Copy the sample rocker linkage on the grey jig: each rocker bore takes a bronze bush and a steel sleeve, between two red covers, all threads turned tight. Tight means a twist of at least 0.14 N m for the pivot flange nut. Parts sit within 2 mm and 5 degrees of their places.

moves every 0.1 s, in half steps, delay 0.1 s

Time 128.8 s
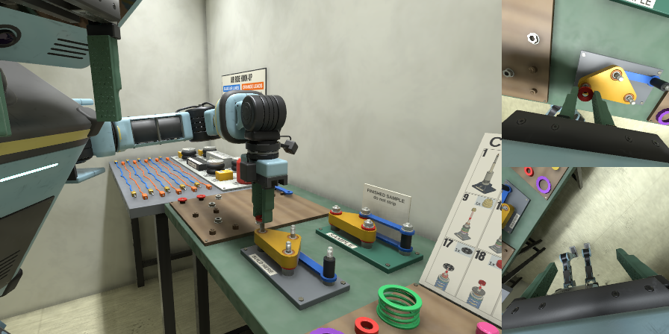C513 R466506306500600500492500400110e436481240 L505562398500600500549500413027e465518463

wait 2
L498502500
L498506500
L498510500
L500514500
L500520500
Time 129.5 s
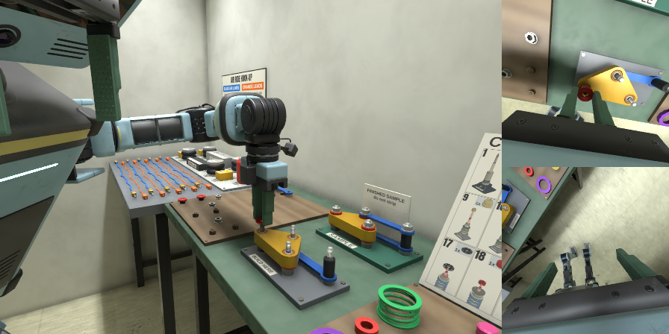C513 R466506306500600500492501400110e436481240 L505564398501600500549499413027e465519463

L500524502
L500520502
L500512500
hold
hold
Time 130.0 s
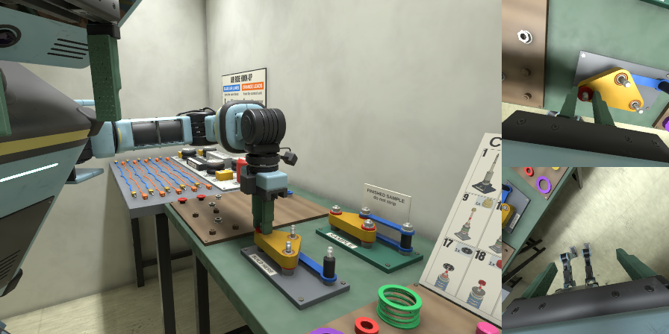C513 R466506306500600501492501400110e436481240 L505569398501600500549499413027e464522464

hold
L500500500500500500510
L500500500500500500509
hold
hold
L500492500
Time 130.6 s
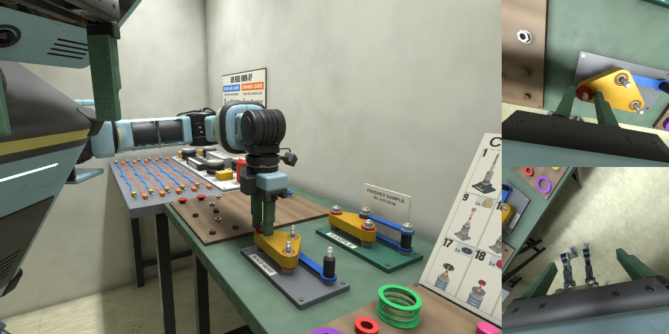C513 R466506306500600500492501400110e436481240 L505569398501600500549499413036e464522464

L500482500
L498470502500500500504
L495460509
L486462529
L472476551e464484546
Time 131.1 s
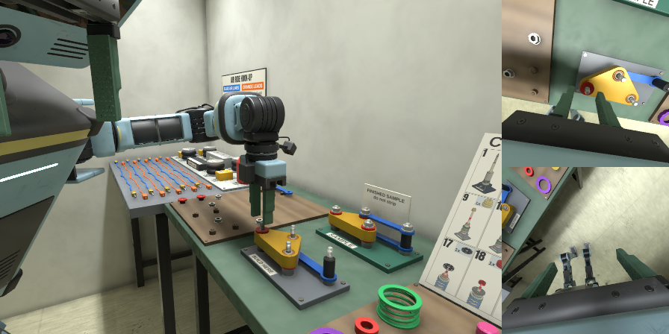C513 R466506306500600501492501400110e436481240 L504562400501600500548499413040e464519464

L459488572
L451494585
L449498590
L449502590
L449500588
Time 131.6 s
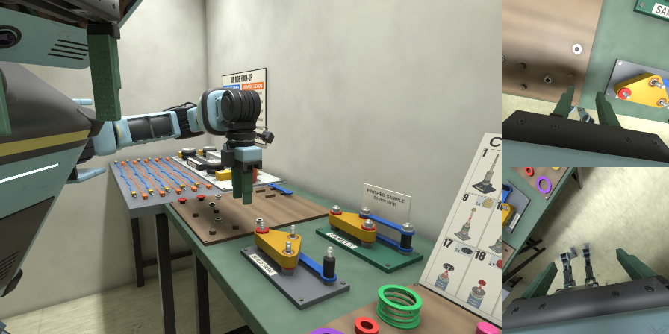C513 R466506306500600501492501400110e436481240 L492559421501600500549499413040e449518481

L449498590
L449500590
L449500590
L449500590
L449500590
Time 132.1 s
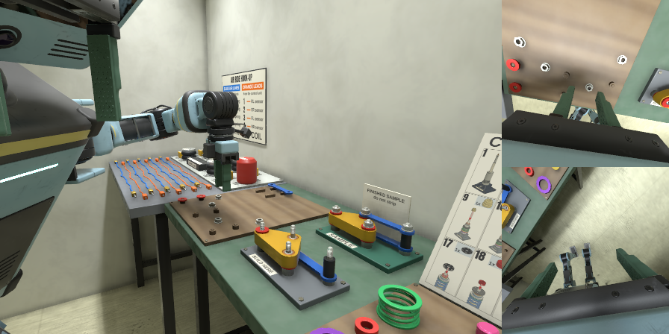C513 R466506306500600501492501400110e436481240 L478559446501600500548499413040e424521495

L451500591
L451500591
L449504588e408510507
L449512588e413512502
L456524577e420512498
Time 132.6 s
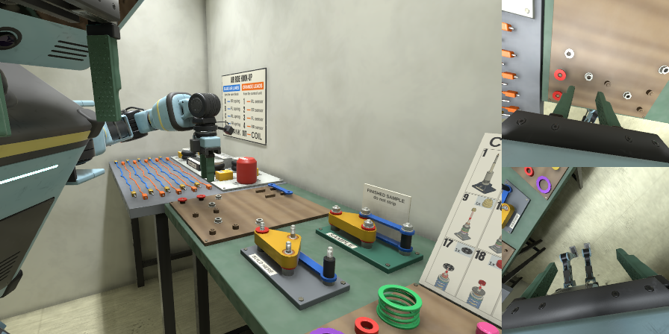C513 R466506306500600501492501400110e436481240 L464560471501600500548499413040e397522500

L467538558
L479542538
L490534519
L497522506
L500510500
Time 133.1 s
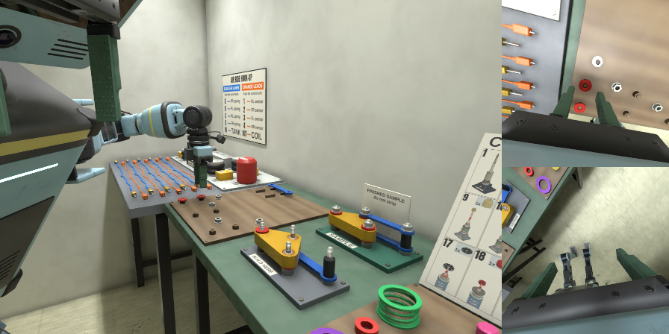C513 R466506306500600501492501400110e436481240 L457569482501600500549500413040e382524499

hold
hold
L500508500
L500518500
L500526500
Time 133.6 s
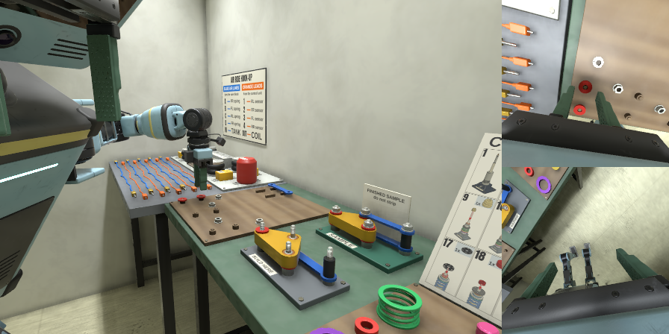C513 R466506306500600501492501400110e436481240 L457571482501600500549500413040e382524499

L500528500
L500524500
L500518500
L500512500
L500508500
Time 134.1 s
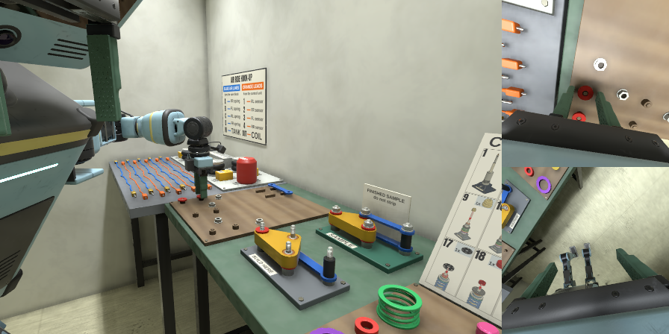C513 R466506306500600500492501400110e436481240 L457577483501600500549500413040e382523499

hold
hold
L500500500500500500460
hold
hold
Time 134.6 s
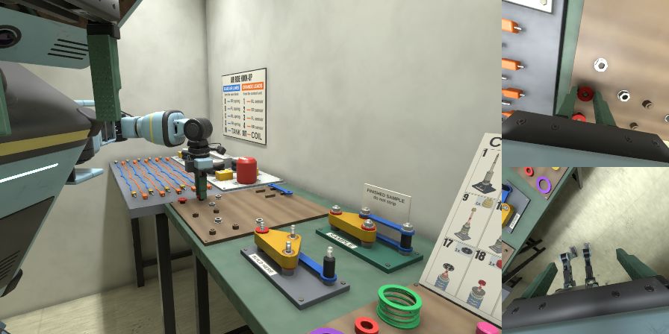C513 R466506306500600500492501400110e436481240 L457578483501600500549500413028e382523499

hold
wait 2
L500488500e500506500
L500470498e502508500
L505446491
L513430479
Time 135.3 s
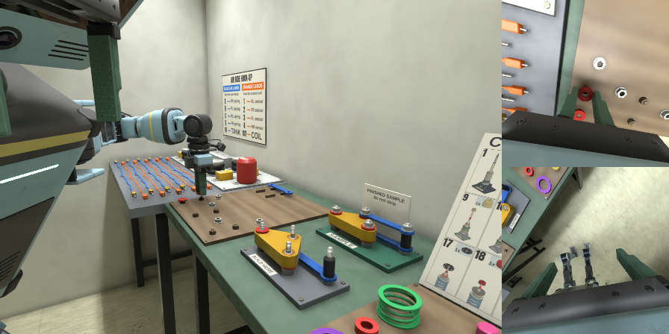C513 R466506306500600500492501400110e436481240 L457573482501600500549500413027e382524499

L523434457
L536450434
L546472417
L552490408
L554498404
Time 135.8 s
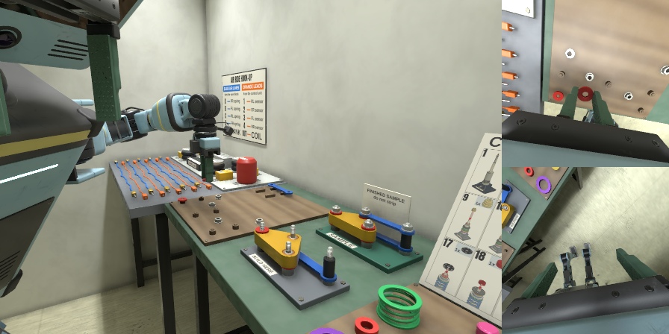C513 R466506306500600500492500400110e436481240 L466560466501600500549500413027e396522500

L554500404
L554500404
L554500404e602490470
L554500404e602486460
L554500402e598488454
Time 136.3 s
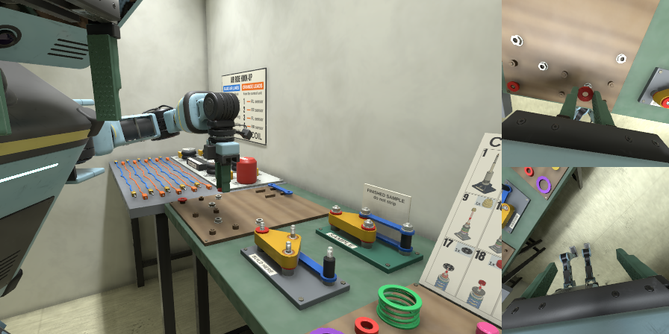C513 R466506306501600500492500400110e436481240 L481560439500600500549500413027e425521495

L554502404e595492445
L554500404
L554500404
L554500402
L554500404
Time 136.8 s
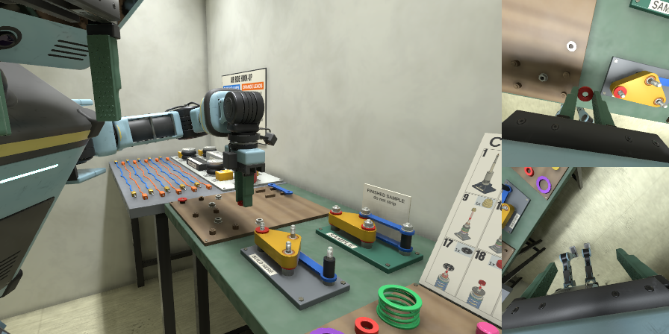C513 R466506306500600500492500400110e436481240 L496560413500600500549500413027e452518478

L554500404e564490419
L552502404e559490412
L552500404e554494408
L549504411e543498415
L546506421e531498423
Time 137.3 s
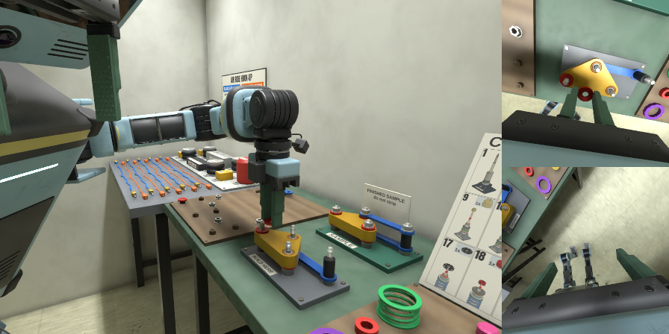C513 R466506306500600500492500400110e436481240 L510560386500600500549500413027e470517454

L533510446
L518514472
L505512491
hold
hold
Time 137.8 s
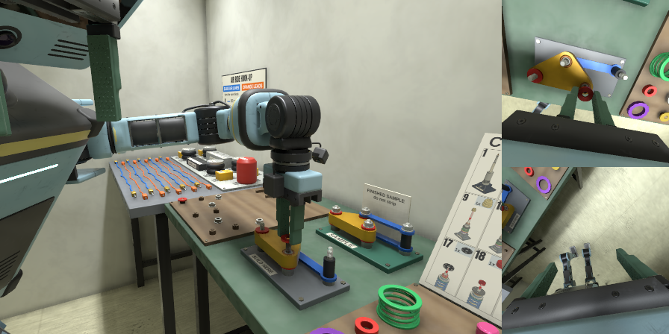C513 R466506306500600500492500400110e436481240 L516563376500600500549499413027e475517440

hold
L500502500
L502504502
L502510502
L500514500
L498520500
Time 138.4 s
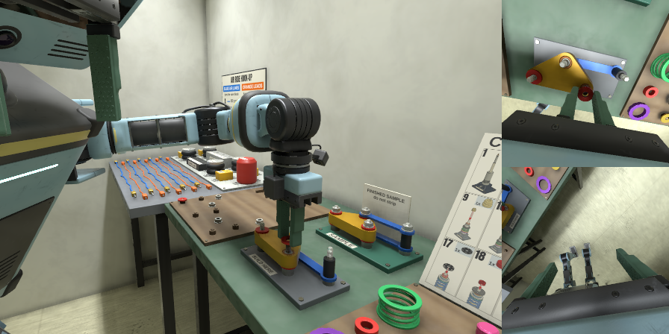C513 R466506306500600500492501400110e436481240 L516564376500600500549499413027e475518441

L500522500
L500520500
L500512500
hold
L500502500
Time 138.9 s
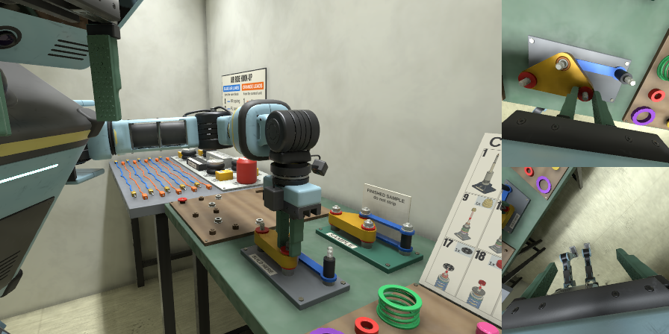C513 R466506306500600501492501400110e436481240 L516569376500600499549499413027e475520441

hold
hold
L500500500500500500510
L500500500500500500509
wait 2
L500498500
L500486500
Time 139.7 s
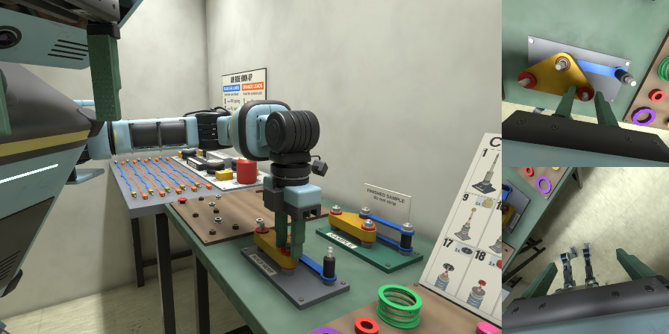C513 R466506306500600500492501400110e436481240 L516569376500600499549499413036e475521441

L500474500500500500504
L495464505
L488460517
L471468539
L456482561e471492571
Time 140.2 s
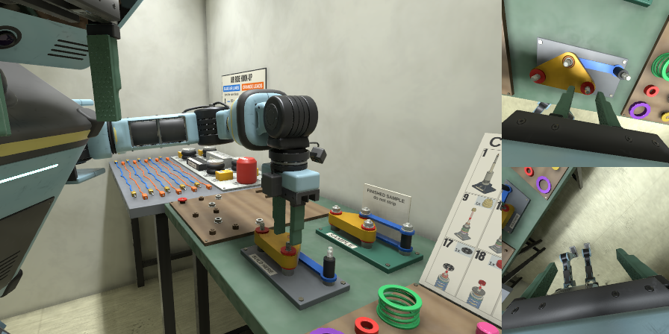C513 R466506306500600501492501400110e436481240 L515562377500600500548499413040e475518443

L444492576e459494588
L440498583
L437500585
L435502585
L435500587
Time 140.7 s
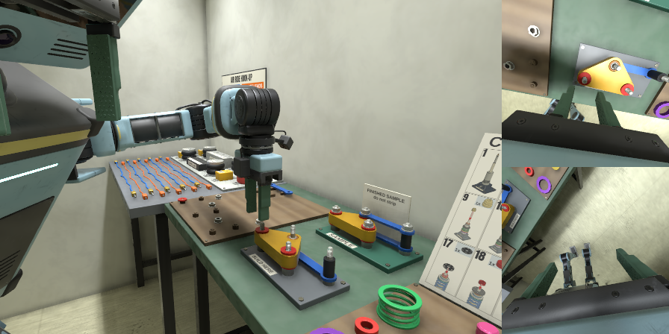C513 R466506306500600501492501400110e436481240 L500559398501600499549499413040e464517465

L437500587
L439500585
L437500585
L437500585
L437498585
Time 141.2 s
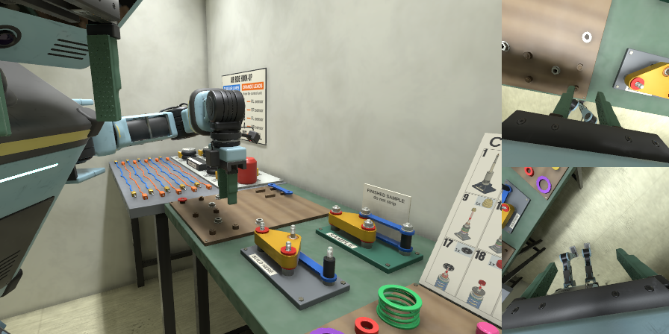C513 R466506306500600501492501400110e436481240 L483559421501600499549499413040e442519486

L437500585
L437500585
L437500587500500500500
L437500585
L437498585e383510514
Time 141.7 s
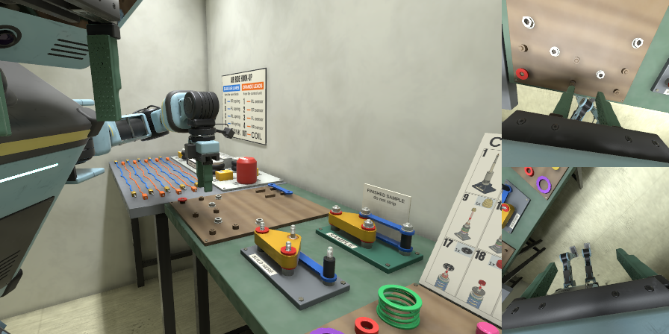C513 R466506306500600501492501400110e436481240 L466559445501600500548499413040e412521499

L440500583e385514504
L440508583e388516494
L440516581e391514487
L449530568e409516483
L466542548
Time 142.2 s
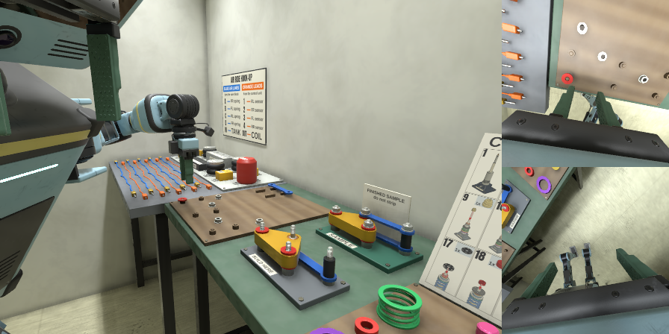C513 R466506306501600501492501400110e436481240 L448561468501600499549499413040e380525499

L483540526
L493530511
L498516502
hold
hold
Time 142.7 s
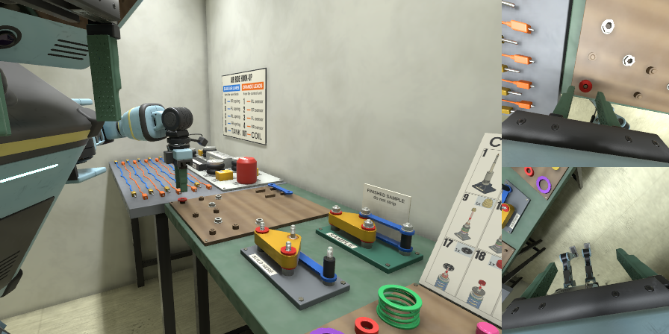C513 R466506306500600501492501400110e436481240 L443570475501600500549499413040e370526496

L502508500
L502518500
L500526500
L500528500
L500526500
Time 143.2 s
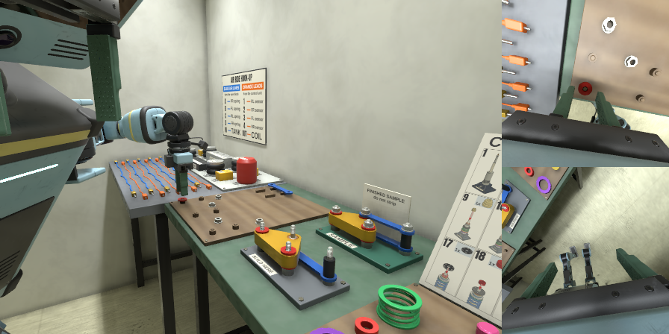C513 R466506306500600500492501400110e436481240 L444573475501600500549500413040e370525496

L500520500
L500512500
L500506500e498508500
hold
hold
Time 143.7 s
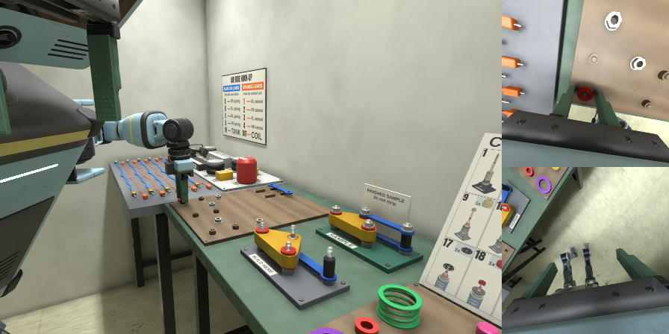C513 R466506306500600500492501400110e436481240 L444578475501600500549500413040e369526496

hold
L500500500500500500460
hold
hold
hold
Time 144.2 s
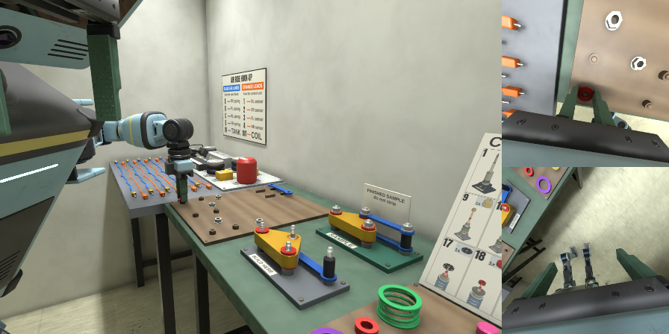C513 R466506306500600500492501400110e436481240 L444578475501600500549499413028e369526496

hold
hold
L500488500
L500474498
L505452493
L514434486
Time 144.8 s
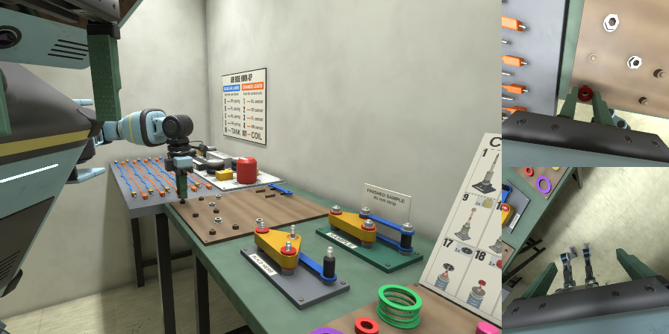C513 R466506306500600500492501400110e436481240 L444574475501600500549499413027e369526496

L528434471
L544448455e580496518
L558468439e603496517
L567484428
L570496424
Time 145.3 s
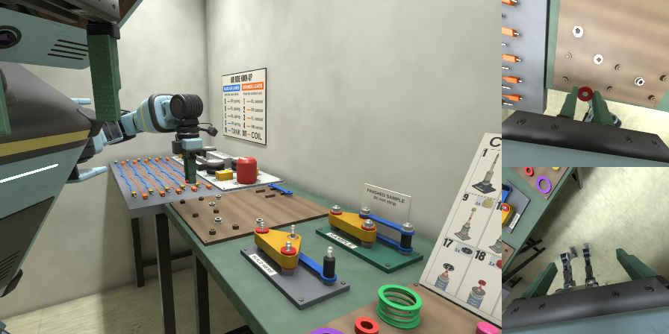C513 R466506306500600500492500400110e436481240 L455560463501600500549500413027e386524500

L570500424
L570500424
L570500422
L570502424
L570502424
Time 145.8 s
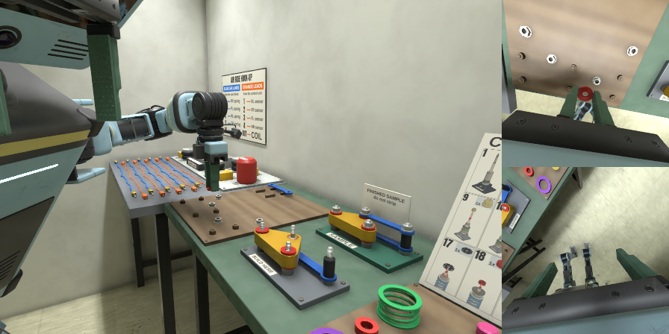C513 R466506306501600500492500400110e436481240 L474560442501600500549500413027e419521497

L570500424e601488452
L570500424e593486447
L570500424
L570500424
L572500424
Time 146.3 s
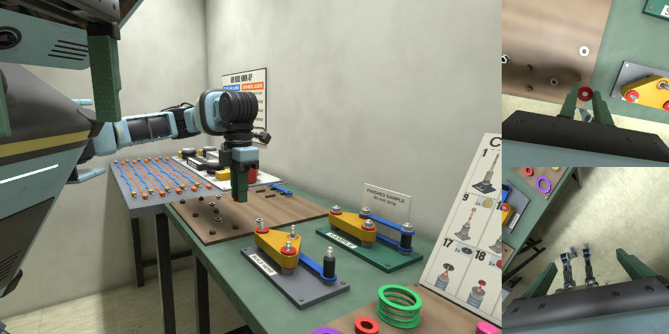C513 R466506306500600500492500400110e436481240 L493560420500600500549500413027e446519483

L570502424
L570500422
L570500424e560490419
L565502431e550490423
L556502440e538494432
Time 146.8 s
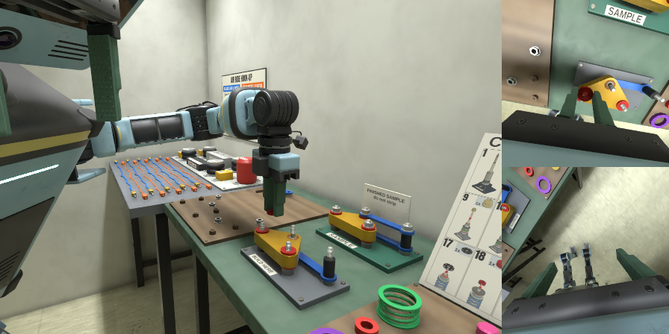C513 R466506306500600500492500400110e436481240 L512560399500600499549500413027e465518462

L539506460
L523510477
L509506491
hold
hold
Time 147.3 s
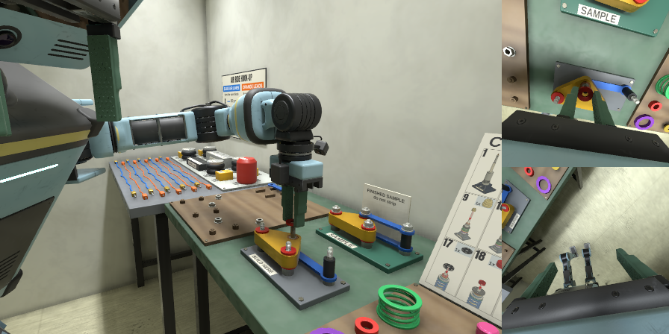C513 R466506306500600500492500400110e436481240 L520561391501600499549499413027e472517451

L500500500
hold
L500502500
L500504502
L502510502
L500516500
L500526500
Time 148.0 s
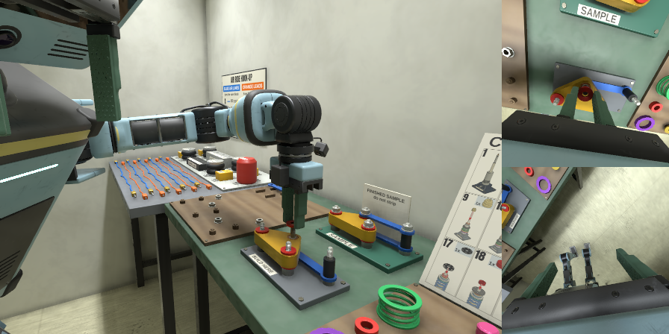C513 R466506306500600500492501400110e436481240 L520563391501600499549499413027e471518451

L500532500
L500526500
L500514500
hold
hold
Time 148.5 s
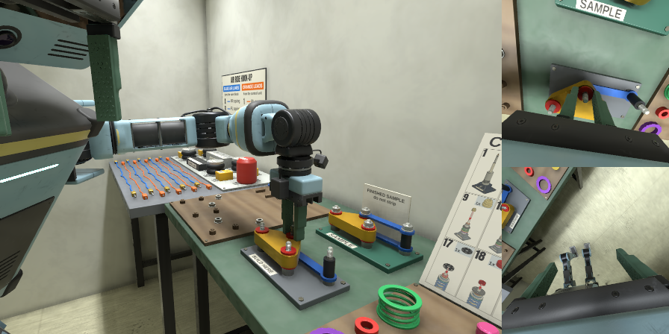C513 R466506306500600501492501400110e436481240 L520569391501600499549499413027e471521451

hold
L500500500500498500510
L500500500500498500509
L500500500500500500500
hold
L500492500
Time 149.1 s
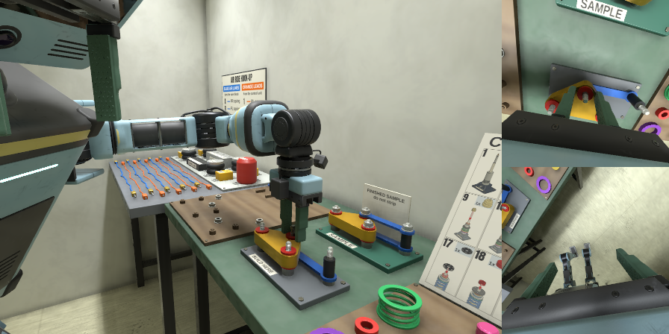C513 R466506306500600500492501400110e436481240 L520569391501600499549499413036e471521451

L500480500
L500470502500502500494
L501462506500504500500
L501464526500510500500
L501474555500518500500e479484538
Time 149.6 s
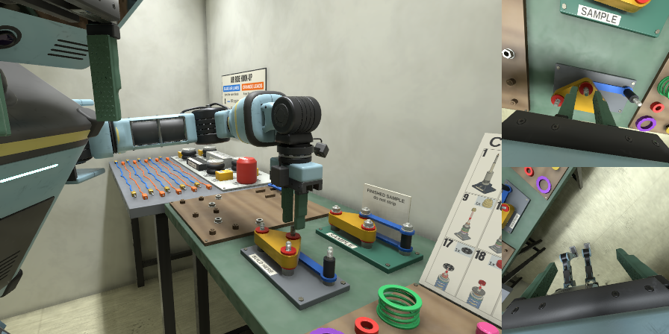C513 R466506306500600501492501400110e436481240 L520562393501600499547499412030e471519451

L502488583500528500500
L502496599500534500500
L501500605500538500500
L503500607500542500500
L503500607500544500500e462502550
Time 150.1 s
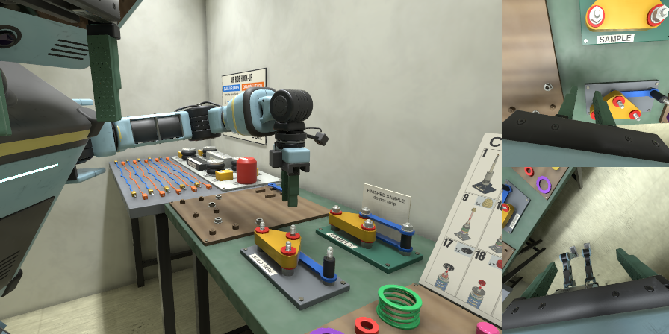C513 R466506306500600501492501400110e436481240 L521559417501600499519499402030e463518465

L501502607502546500500e460500546
L501500605502550500500e463500540
L503500607500552500500e468500534
L503500605500552500500e468500530
L503498607500552500500
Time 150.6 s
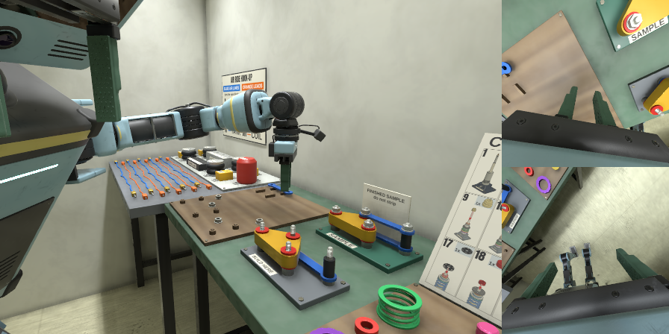C513 R466506306500600501492501400110e436481240 L521559447501600499473499404030e453519477

L501500607502552500500
L501502607502550500500
L503500607500546500500
L503500607500544498500
L503502607502542498500e496494503
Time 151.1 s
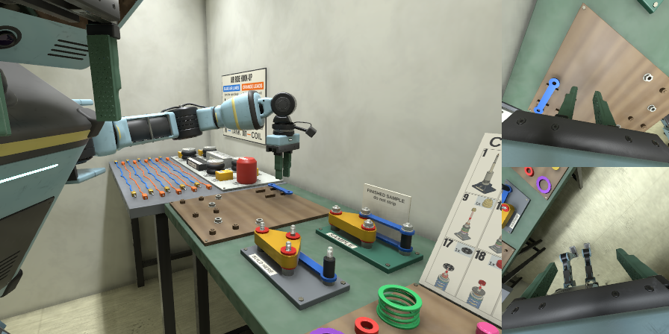C513 R466506306501600501492501400110e436481240 L522559476500600499433499426030e447519482

L503506605502538500500e505492495
L502516597502532500500e515500490
L502532581502526500500e518506488
L504538553500518498500
L503532527
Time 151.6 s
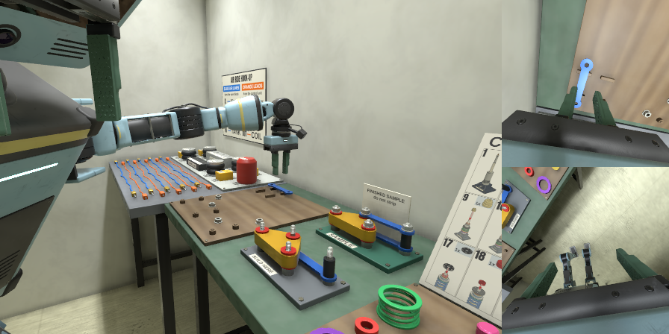C513 R466506306500600500492501400110e436481240 L522564501500600499414500449030e448519481

L501520508
L500510502502500500500
hold
hold
L502508498
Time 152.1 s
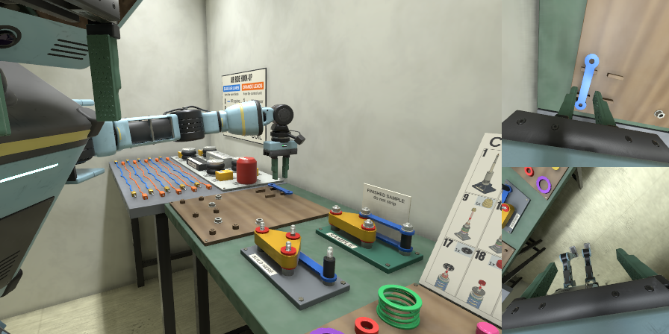C513 R466506306501600501492501400110e436481240 L522568504501600499413500451030e449521481

L502520496
L500532498
L498540500
L500534500
L500524500
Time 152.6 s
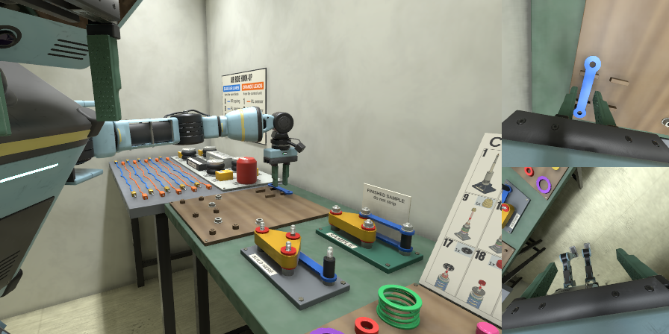C513 R466506306500600500492501400110e436481240 L523576503501600500413500451030e449523481

L500512500
L500508500
hold
hold
L500498500500500500470
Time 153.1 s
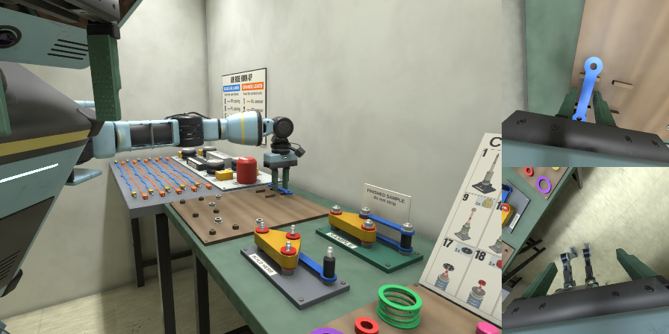C513 R466506306500600500492501400110e436481240 L523578503501600500413500451030e449525481

hold
L500500500
hold
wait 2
L500486500
L500470498
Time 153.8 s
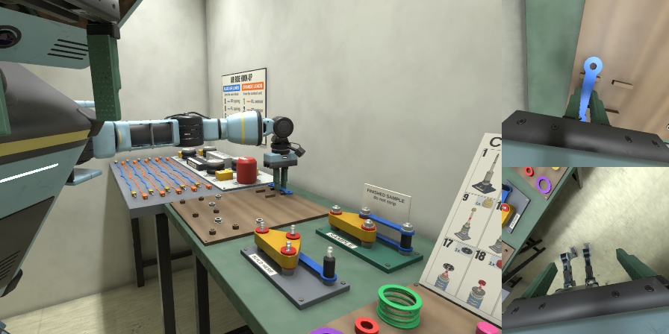C513 R466506306500600500492501400110e436481240 L523578503501600500413500451017e449525481

L501446490
L501428476
L502432450e491470505
L501450424
L501472405
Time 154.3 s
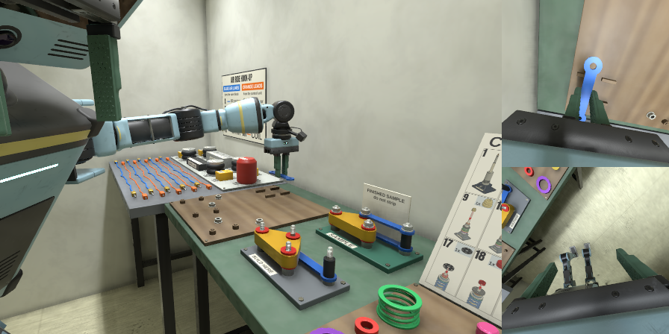C513 R466506306500600500492501400110e436481240 L523564497501600500413501451017e448519482

L503490394
L506498388
L504500388
L504500386e518496484
L504500388e527494477
